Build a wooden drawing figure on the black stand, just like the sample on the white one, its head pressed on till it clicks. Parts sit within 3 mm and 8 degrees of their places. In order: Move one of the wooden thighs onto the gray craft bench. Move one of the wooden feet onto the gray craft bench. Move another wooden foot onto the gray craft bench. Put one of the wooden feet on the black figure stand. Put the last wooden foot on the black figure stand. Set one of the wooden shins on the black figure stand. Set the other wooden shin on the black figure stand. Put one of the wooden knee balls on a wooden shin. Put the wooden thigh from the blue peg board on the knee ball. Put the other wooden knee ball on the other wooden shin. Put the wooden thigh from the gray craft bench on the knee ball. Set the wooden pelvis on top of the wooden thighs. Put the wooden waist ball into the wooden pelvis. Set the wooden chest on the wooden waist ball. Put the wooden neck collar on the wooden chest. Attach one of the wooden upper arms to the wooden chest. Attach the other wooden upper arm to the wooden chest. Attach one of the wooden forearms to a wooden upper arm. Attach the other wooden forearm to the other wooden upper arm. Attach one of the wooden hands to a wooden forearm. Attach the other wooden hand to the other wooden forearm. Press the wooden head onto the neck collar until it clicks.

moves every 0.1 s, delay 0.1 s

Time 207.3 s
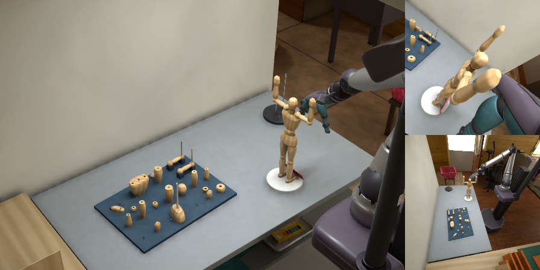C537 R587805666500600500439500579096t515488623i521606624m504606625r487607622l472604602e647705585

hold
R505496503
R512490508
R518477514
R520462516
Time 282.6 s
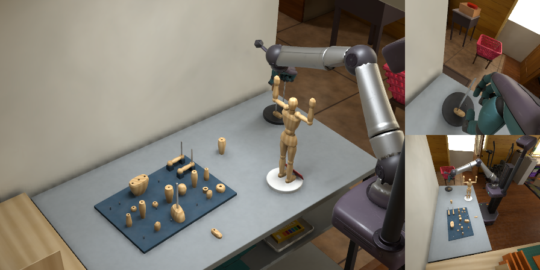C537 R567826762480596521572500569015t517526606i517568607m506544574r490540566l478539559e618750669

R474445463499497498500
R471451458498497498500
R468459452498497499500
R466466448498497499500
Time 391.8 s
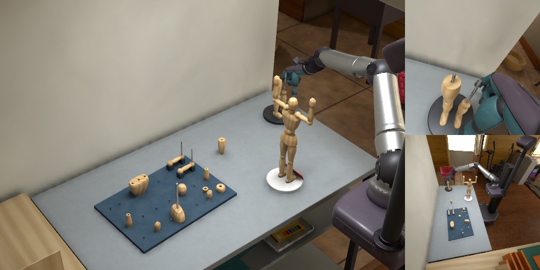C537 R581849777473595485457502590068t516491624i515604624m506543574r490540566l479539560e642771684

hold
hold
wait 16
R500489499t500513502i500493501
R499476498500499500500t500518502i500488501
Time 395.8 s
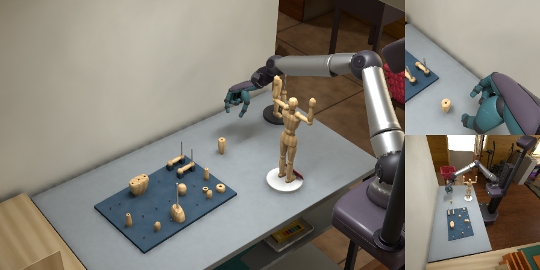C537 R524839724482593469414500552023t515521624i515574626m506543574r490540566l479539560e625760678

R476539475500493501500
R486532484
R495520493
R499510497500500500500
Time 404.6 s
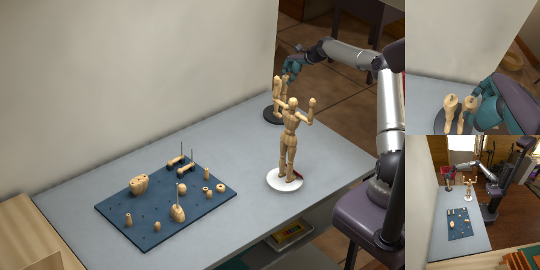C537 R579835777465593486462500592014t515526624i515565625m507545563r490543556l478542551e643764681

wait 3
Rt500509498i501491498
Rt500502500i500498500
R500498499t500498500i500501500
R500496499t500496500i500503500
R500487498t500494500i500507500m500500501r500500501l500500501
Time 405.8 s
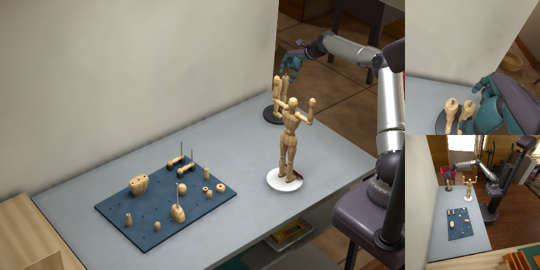C537 R578827776465593486462500592045t515506625i515588626m507544569r490542560l478540554e643762679

R480439468r500501503l500500503
R474445460500499499500m500500502r500500502l500500502
R470451454r500500502
R466459449
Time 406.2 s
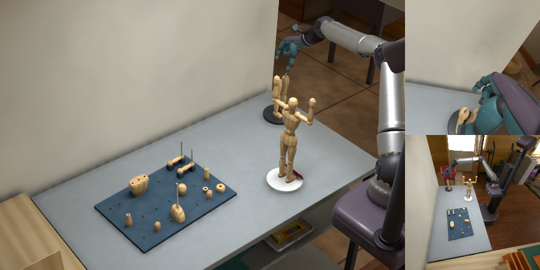C537 R572808766465593486462500592051t515502624i515591626m507544574r490541564l478540558e641748671

R465464446500499500500r500499501l501500501
R463470444r500499501
R462474443
R461479441500499500500l500499501
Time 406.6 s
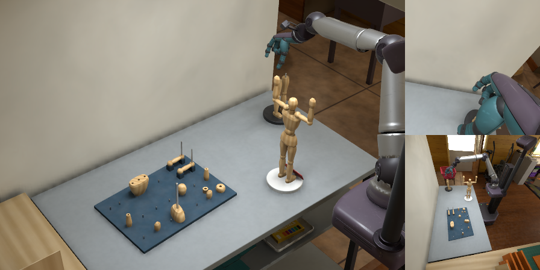C537 R559796748466593486461500592051t515502624i515591626m507543574r490540566l479540559e637735659

R461482440
R460486440
R460489440500499500500e488483469
R460492439
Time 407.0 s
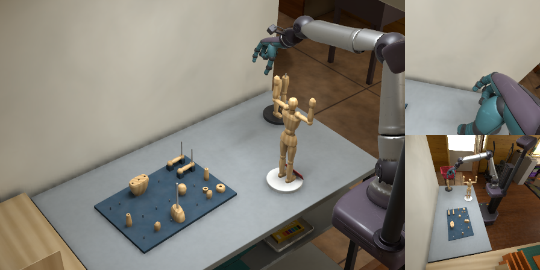C537 R546791729466593486460499592051t515502624i515591626m507543574r490540566l479539560e632727646

R460494439500499500500
R460497438
R460500439500499500500
R460503439
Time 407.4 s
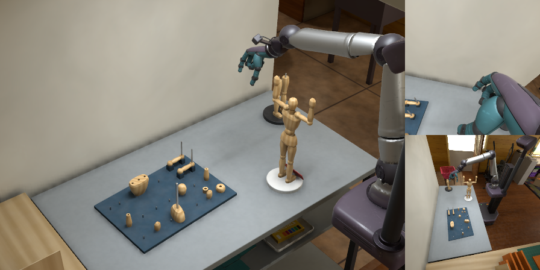C537 R532789709466593486460499591051t515502624i515591626m507543574r490540566l479539560e628722636

R460505440500499500500
R460508440
R461511440500499500500
R461514440500499500500
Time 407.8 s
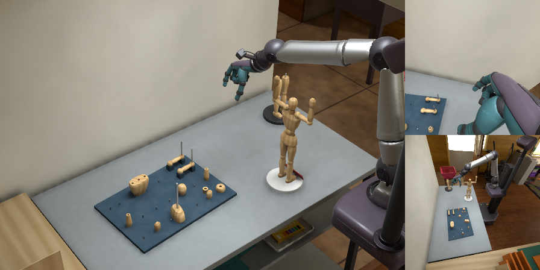C537 R518791689467593485459499591051t515502624i515591626m507543574r490540566l479539560e622720628

R462516440
R462519441500499500500
R462522442
R463526444500499500500e470509492
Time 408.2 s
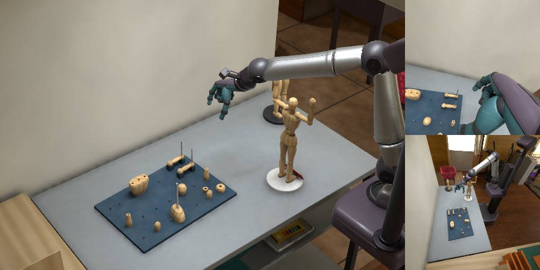C537 R505797670467593485458499591051t515502624i515591626m507543574r490540566l479539560e615720623

R464529445
R466533447500499500500
R467537448
R468542451
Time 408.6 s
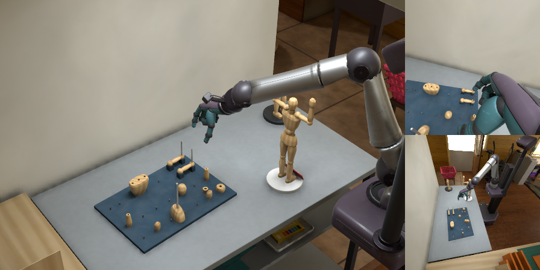C537 R492807652467593485457500590051t515502624i515591626m507543574r490540566l479539560e604723620

R470546454
R473551458500499500500
R476555462
R480560467
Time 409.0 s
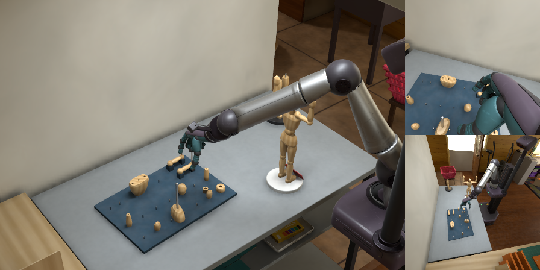C537 R482823637468593484456500590051t515502624i515591626m507543574r490540566l479539560e591730614

R483563473
R488565479
R492565486e464536479
R496555492e471532482
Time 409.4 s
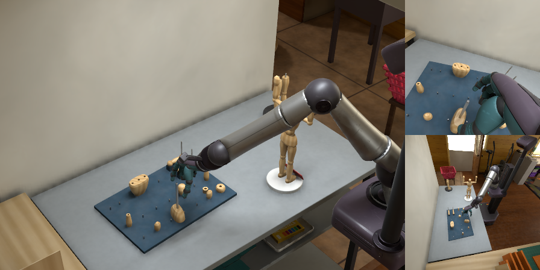C537 R476845628468593484456500590051t515502624i515591626m507543574r490540566l479539560e577740606

R499542496
R501525499
R501511499500499500500
hold
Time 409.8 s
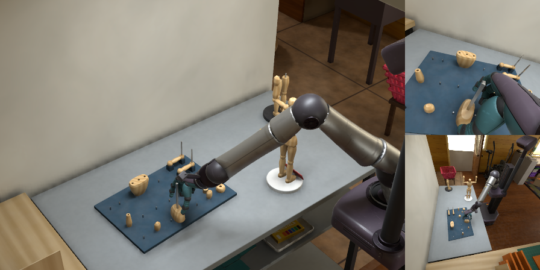C537 R475858626468593484456500590051t515502624i515591626m507543574r490540566l479539560e569749601

hold
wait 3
R502499501
R503499501
hold
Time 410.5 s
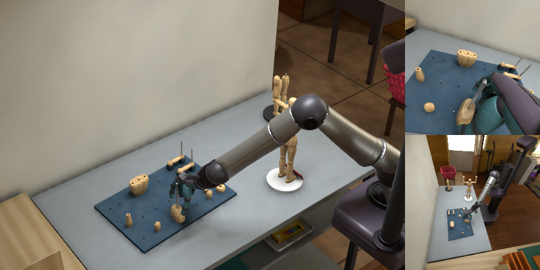C537 R475859627468593484455500589051t515502624i515591626m507543574r490540566l479539560e569749601

hold
hold
R501505500
R501511500500501501500
R501517499
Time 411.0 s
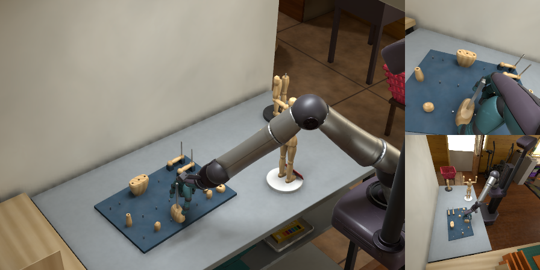C537 R475859627468593484455500589051t515502624i515591626m507543574r490540566l479539560e569749601

R501519499
R501518500
R502517500
R501511500
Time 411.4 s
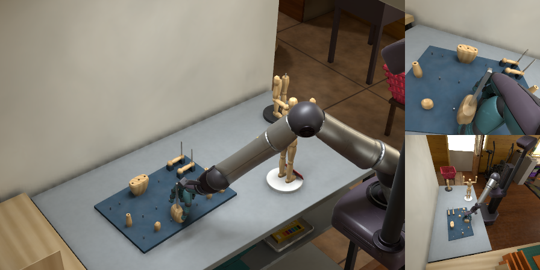C537 R475865627468593484456500590051t515502624i515591626m507543574r490540566l479539560e566754597

hold
hold
hold
Rt500506500i500496500
hold
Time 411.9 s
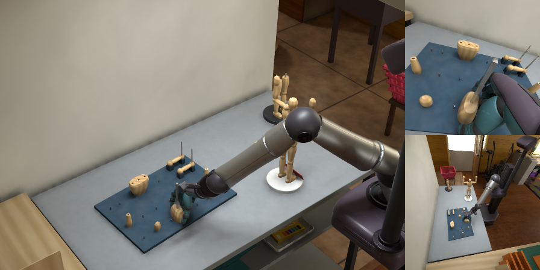C537 R475868627467593484456500590051t515502624i515591626m507543574r490540566l479539560e564756596

Rt500505500i500496500
Rt500505500i500496500
Rt500505500i500496500
Ri500496500
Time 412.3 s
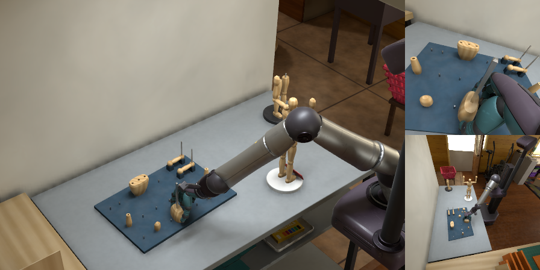C537 R475868627467593484456500590041t515509624i515586625m507543574r490540566l479539560e564756596

hold
Rt501511500i501489500m500500498r500501498l500501498
Rt501519498i501481498m500500497r500500497l501500497
Rt501521498i501480498m500500497r500500497l501500497
Rt501522497i501479497m500500497r500500497l501501497
Rm500500497r500500497l501500497
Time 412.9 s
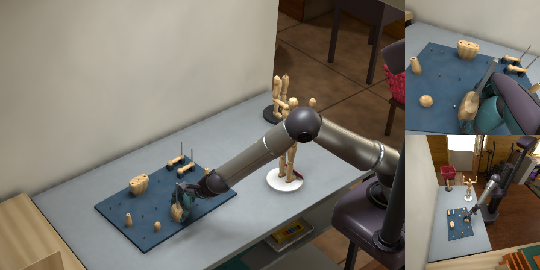C537 R475868627467593484456500590038t515510624i515584625m507543571r490540563l479539557e564756596

Rm500500497r500500497l500500498
Rm500500497r500500497l500500498
R502497500
R502488500m500500497r499501497l500501498
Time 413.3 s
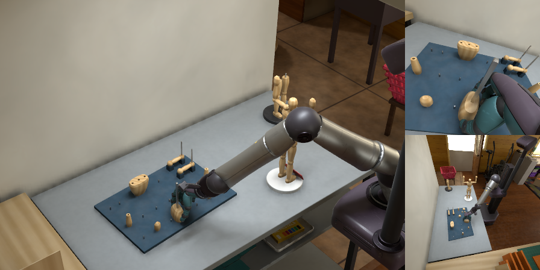C537 R475868627467593484456500590038t515511624i514583625m507543567r491540559l479540554e564756596

R502475500500501500500
R502457501500503500500
R504444503500506500500m500501498r500501499l500501499
R506434506500509500500e528464522
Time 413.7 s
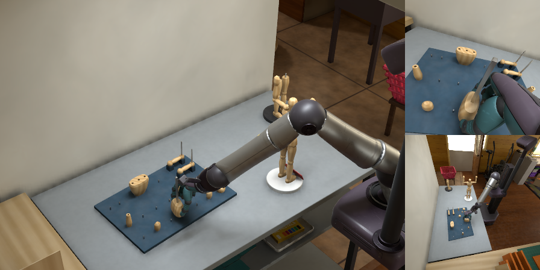C537 R475860627467593485458500591038t515511624i514583625m507544564r490541557l479541552e567751598

R509431509500511500500
R512430514500512500500r500502499
R514431518500512500500
R517433523500512500500
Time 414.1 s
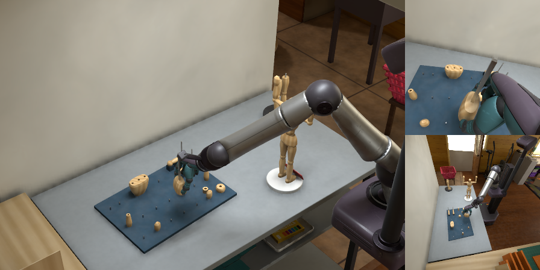C537 R478837630465593489469499595038t515511624i514583625m507544563r490542556l478541551e577739604

R520436527500512500500
R524441532500513499500
R527444536500513500500
R530449541500513500500
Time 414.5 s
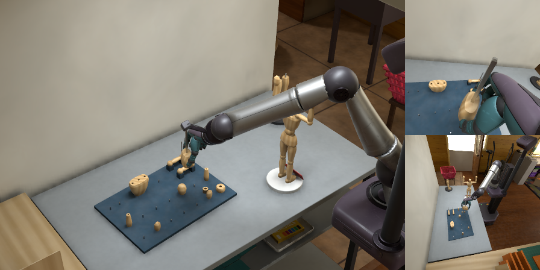C537 R484817640464593494483500599038t515511624i514583625m507544563r490543556l478541551e588731607

R532453545500513500500
R535458548500513500500
R536462550500513500500
R538467552500513500500
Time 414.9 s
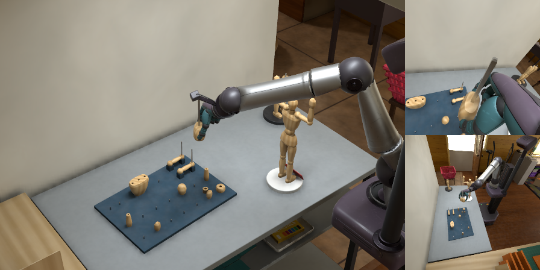C537 R494801655464593500498500600038t515511624i514583625m507544563r490543556l478541551e597725609

R538472554500513500500
R539476555500513500500
R540479556500513500500
R541483557500513500500
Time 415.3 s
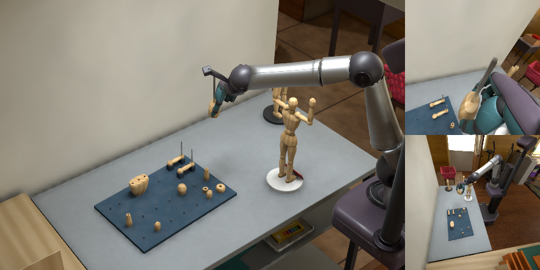C537 R507792673464593505513500599038t515511624i514583625m507544563r490543556l478541551e604722612

R541486558500513500500t500521497i503479497m500501500
R541490558500513500500
R541492559500513500500e504501516
R541495558500513500500
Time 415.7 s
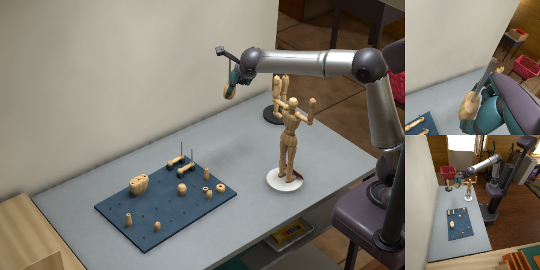C537 R520788692465593510527500596039t514511624i516583625m507545563r490543556l478541551e607721615

R542498559501513500500
R541501558501513500500
R542503559501513500500
R541505558500513500500
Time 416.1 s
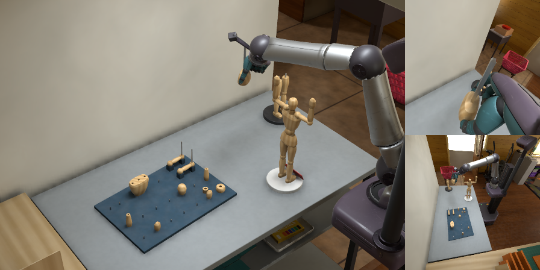C537 R534788712467593515541500591039t513511624i516583625m507545563r490543556l478541551e608722620

R541507558500513500500
R541510558500513500500t503522497
R541512558500513500500
R541515557501513500500
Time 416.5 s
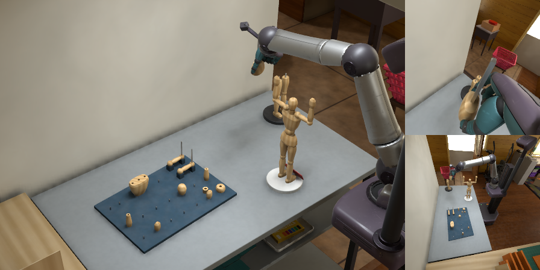C537 R547791731470593520555500584039t514511624i516583625m507545563r490543556l478541551e605725628

R540517556501513500500
R539521556501513500500
R538524555500513500500
R537528554500513500500
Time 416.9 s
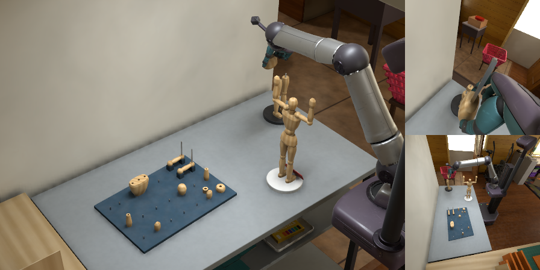C537 R560797751473593524566500575039t515511624i516583625m507545563r490543556l478541551e602731639

R536532551500513500500
R533538546501511500500e497534540
R529543539501509500500e498533537
R520541527e498527527
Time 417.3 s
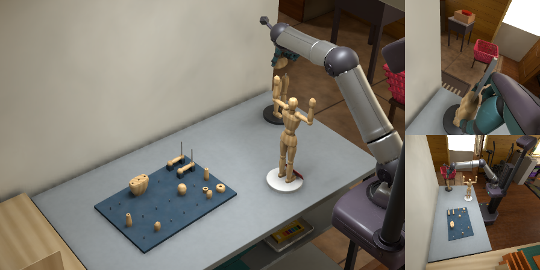C537 R572808768477593527576500565039t515511624i516583625m507545563r490543556l478541551e599742652

R512535515e496519517
R505522506e496511508
hold
hold
